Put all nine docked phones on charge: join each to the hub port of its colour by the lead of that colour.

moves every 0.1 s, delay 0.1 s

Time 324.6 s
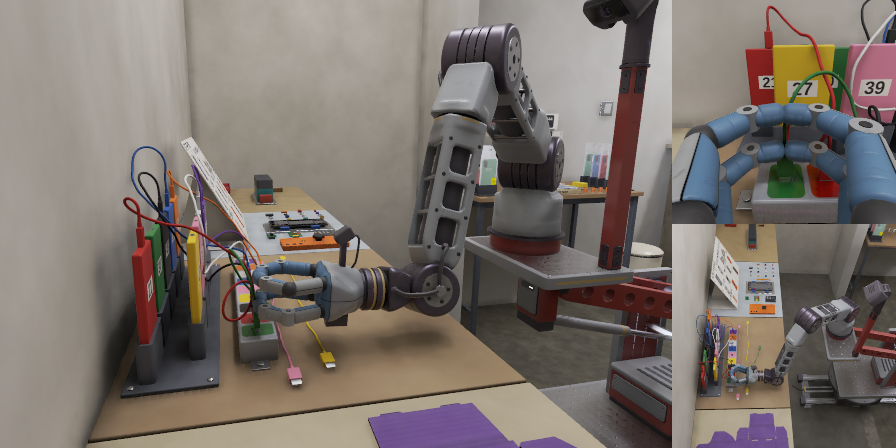C512 R471554400403492477477500597000t519495631i518506632m482508630r482492630e557476452

R501510501t500506496i500489494m500493496r500507496
R501510501t500507495m500492495r500508495
R500511500i500488492m500491494r500509494
R500513500t500508495i500487492m500490494r500510494
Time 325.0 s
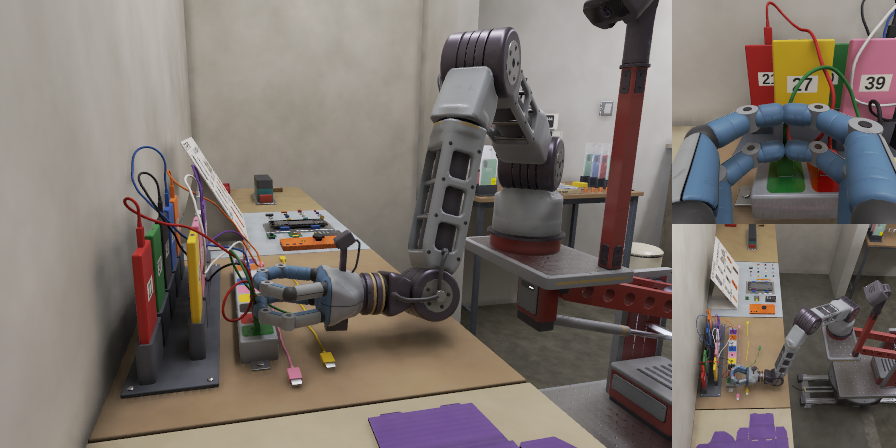C512 R471555400403491477477500597000t519495631i518505632m482508631r482493630e557478451

R500515500i500486492m500489494r500510494
R499501500500500500500t500509494i500486491m500488493r500511493
R500501500501500499500i500485490m500487492
Rt500510493i500484490m500487492r500512492
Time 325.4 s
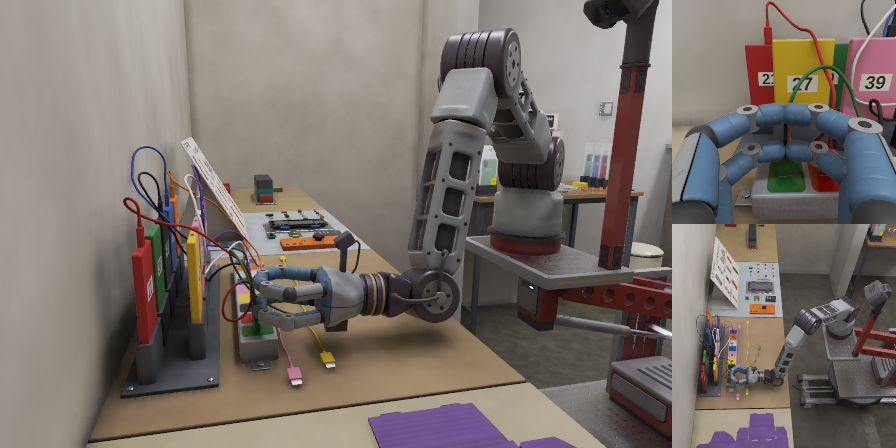C512 R471555400403492477477500597000t519495631i518505632m482508630r482493630e557477451

Ri500483489m500486492r500513492
Rt500511492i500483488m500485491r500514491
hold
R500500500
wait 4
R500501500t500508494i500487491m500489493r500511493
Rt500499497i500498496m500498497r500501497
R500501500500500499500t499490499i500509499m500507500r500492500
